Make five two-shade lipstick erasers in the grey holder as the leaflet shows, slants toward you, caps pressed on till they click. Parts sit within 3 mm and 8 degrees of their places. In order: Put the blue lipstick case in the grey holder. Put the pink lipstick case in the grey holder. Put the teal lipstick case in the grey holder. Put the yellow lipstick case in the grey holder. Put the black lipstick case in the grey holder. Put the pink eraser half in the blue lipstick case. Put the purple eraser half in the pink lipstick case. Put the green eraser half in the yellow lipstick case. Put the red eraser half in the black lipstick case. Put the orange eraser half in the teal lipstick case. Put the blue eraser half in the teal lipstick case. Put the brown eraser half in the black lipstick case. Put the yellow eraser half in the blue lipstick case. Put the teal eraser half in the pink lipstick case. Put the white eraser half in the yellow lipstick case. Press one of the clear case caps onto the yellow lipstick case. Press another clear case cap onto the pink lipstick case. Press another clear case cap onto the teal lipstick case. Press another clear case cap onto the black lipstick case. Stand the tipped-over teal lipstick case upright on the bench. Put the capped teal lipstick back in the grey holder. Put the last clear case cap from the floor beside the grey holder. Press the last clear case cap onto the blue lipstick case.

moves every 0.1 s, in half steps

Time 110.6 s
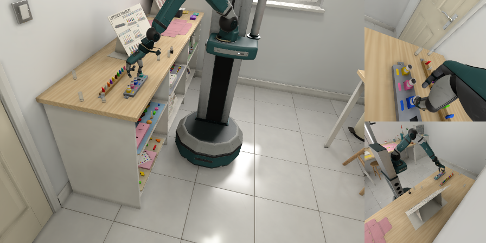C538 R442662560496600499413496451016t515525624i515569625m506544574e520546606

R525498568498512499500
R533498588499516497500
R536498602499518497500
R537500605498520499500
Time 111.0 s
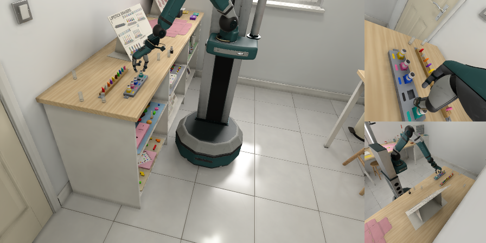C538 R448662577496600498408496461016t515525624i515569625m506544574e524540613

R537500605497522498500
R539500606498524496500
R538498608499524497500
R538500608499524497500
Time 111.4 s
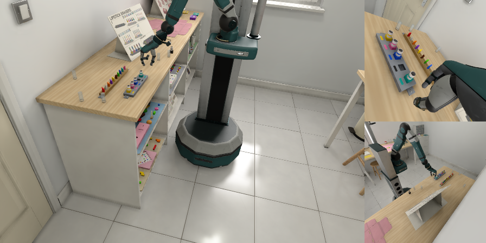C538 R456662598497600496403497477016t515525624i515569625m506544574e528535622

R538500608498526499500
R538500608498528499500
R537500609498528499500
R538500610499530497500
